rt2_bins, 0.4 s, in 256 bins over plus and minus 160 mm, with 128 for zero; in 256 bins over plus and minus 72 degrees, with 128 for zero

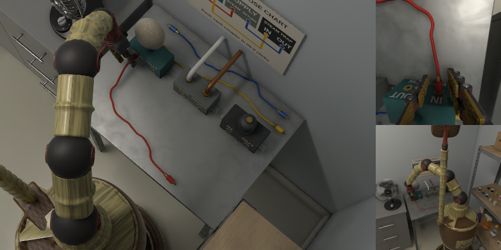R 533 394 886, 14 -18 -97, -13 97 -20, 40. Camera 88 -275 2681, 23 18 -96, 73 -69 5

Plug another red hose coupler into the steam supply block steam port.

0 97 127 147 128 128 127 179
